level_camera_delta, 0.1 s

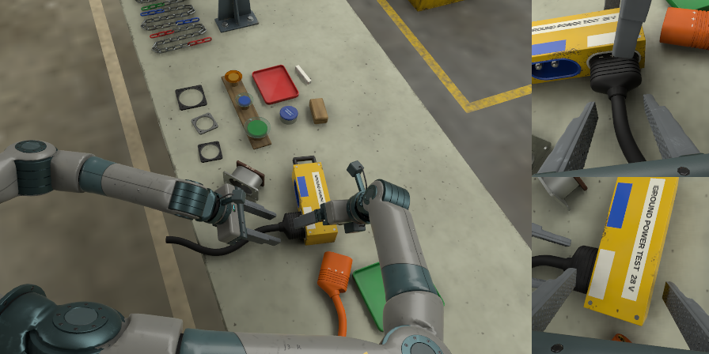R 153 977 492, -36 89 27, 92 30 23, 112. L 36 1003 485, 70 71 10, 14 0 -99, 60. Camera 1032, 2 84 53, 100 -2 0

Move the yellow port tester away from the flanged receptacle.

R497497517489501490500 L492478500500500500500
